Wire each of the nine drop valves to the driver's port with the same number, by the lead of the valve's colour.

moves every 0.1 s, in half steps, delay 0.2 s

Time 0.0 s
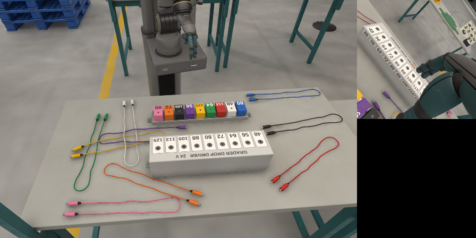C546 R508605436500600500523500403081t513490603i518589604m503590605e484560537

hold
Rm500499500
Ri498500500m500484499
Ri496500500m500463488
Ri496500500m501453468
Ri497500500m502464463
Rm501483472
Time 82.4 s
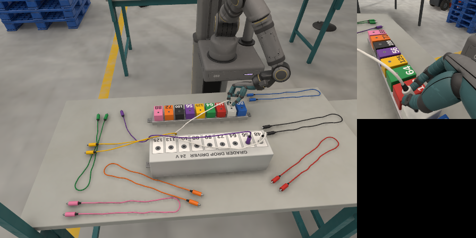C546 R553663428456579458431500572003t513528605i514550605m506538553e555568464

R498514500
hold
hold
hold
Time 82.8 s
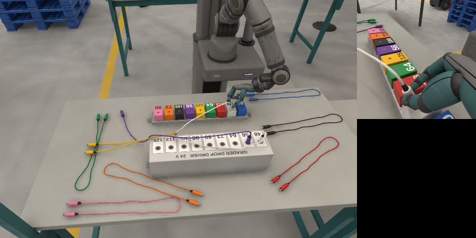C546 R553665428455578457431500572003t513528605i514550605m506538553e556570462

hold
hold
R502500500502500496500
R502500502507500492500
R506498506517500483500
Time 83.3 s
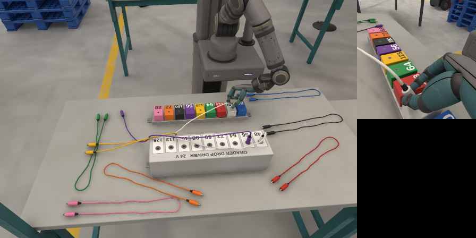C546 R553665428455578457431500572003t513528605i514550605m506538553e556570462

R507494509526500474500
R511492513530500468500
R511494513530500468500t499508497i501492497
R511496513526500474500t499510496i502490496
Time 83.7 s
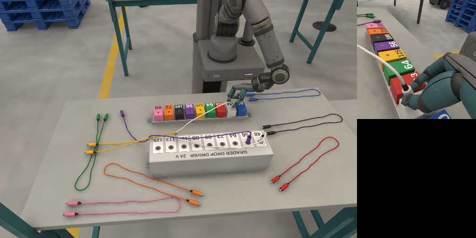C546 R554665429461584463431500572003t513528605i514550605m506538553e554569463

R509498509517500481500t499511496i502488496
R506498504511500489500t500513495i502487495
R500498500t501508497i500497499
R496496496t502509497i500496499
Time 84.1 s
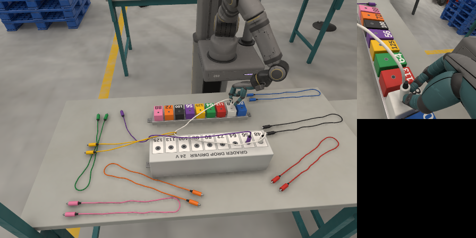C546 R556665432474593475431500572000t513534603i515544602m506538553e550567465

R492498493t500499502i498504503m500499510
R494498496i499503503
Rt500500502i499500502
Rt501503500i501496500
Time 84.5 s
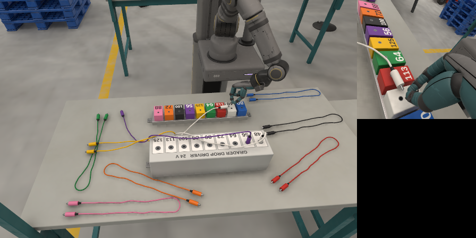C546 R556665431476594477431500572000t512535603i514546604m506536557e549567466

Rt501502499i501496499
Rt501504498i501495498
Rt501499499i500501499
Rt500492500i499508500
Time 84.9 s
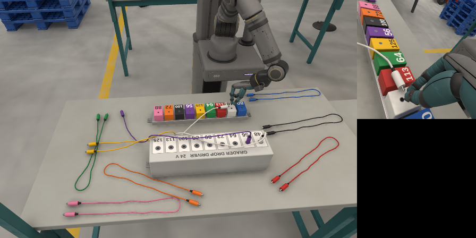C546 R556665431476594477431500572000t513535604i514545606m506537563e549567466

Rt500488500i499511500
Rt500489501
Ri499506500
hold
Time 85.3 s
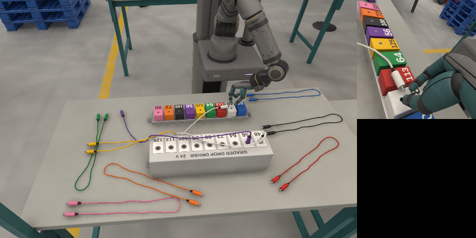C546 R556665431476594477431500572005t513527604i513552605m506537563e549567466

Rt500499500
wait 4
R500496500t500501500
R500494500t500505499i501496499m500500499
Rt500501500i500498500m499500500
R500490500t500501500i500499500
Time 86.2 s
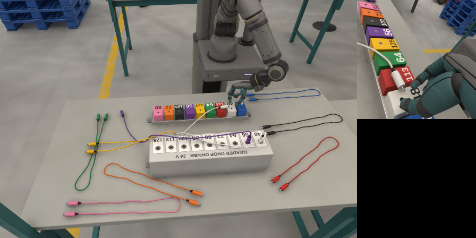C546 R556664431476594477431500572011t513523604i513556605m506537563e549567466

R502464504t500499500i500502500
R506432506t500497500i500503500
R505408508t500496500i500503500
R504402506
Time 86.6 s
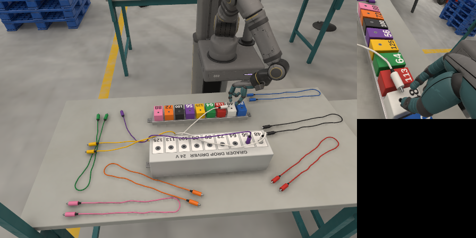C546 R556663431476594477431500572008t513525604i513554605m505537562e549566467

R502410502
R500424500
R500450500
hold
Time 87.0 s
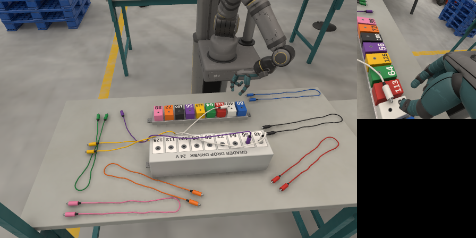C546 R557647433477594477431500572013t513521604i513557605m505537563e550558478

hold
R498496498
hold
hold
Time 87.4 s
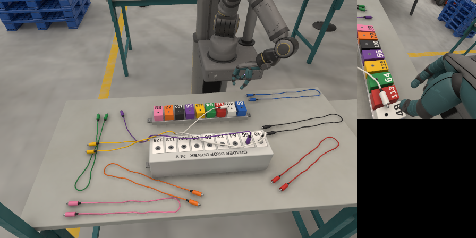C546 R557643433476594477431500572014t513521604i513557605m505537563e550557480

R501500488499502490500
R502500476497506480500
R503502460494508468500
R503502450493510459500
R504504442491510453500
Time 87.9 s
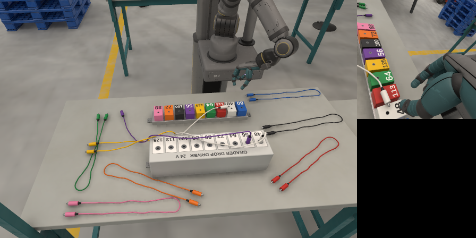C546 R558642431481595477432504573014t513521604i513557605m505537563e549557480

R504504436493510451500
R503504432493510451500
R495506427497510452500
R477508432501512454500e444530466
